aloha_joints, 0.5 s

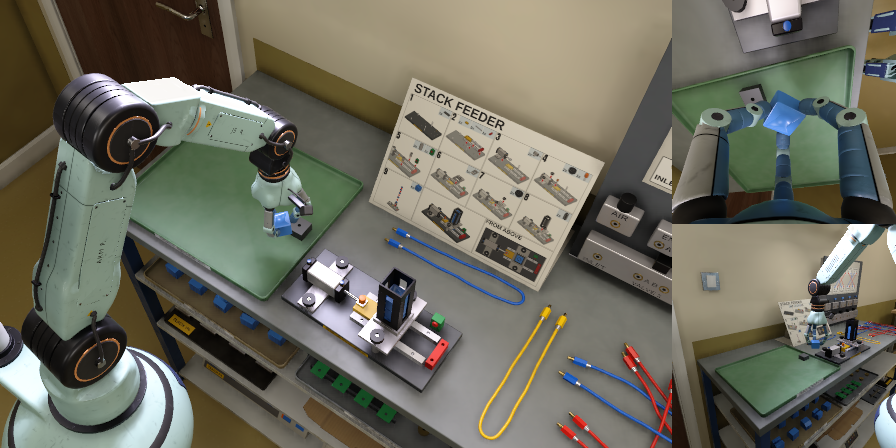R joints 7 17 113 1 44 -144, 433 -49 1018, 1 0 -100, -73 68 0, 38, tips 0 -25 146, 25 13 146, -24 13 146. Torso joints 310. Base. Camera -181 -621 2104, 49 35 -80, 57 -82 -1
[0.115, 0.301, 1.977, 0.019, 0.768, -2.521, 0.27, 0.000, -0.025, 0.146, 0.025, 0.013, 0.146, -0.024, 0.013, 0.146, 0.310, 0.000, 0.000, 0.000]

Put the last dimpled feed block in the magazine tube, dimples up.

[0.201, 0.148, 1.804, 0.020, 1.102, -2.302, 0.16, 0.000, -0.020, 0.145, 0.016, 0.009, 0.143, -0.015, 0.008, 0.143, 0.310, 0.000, 0.000, 0.000]
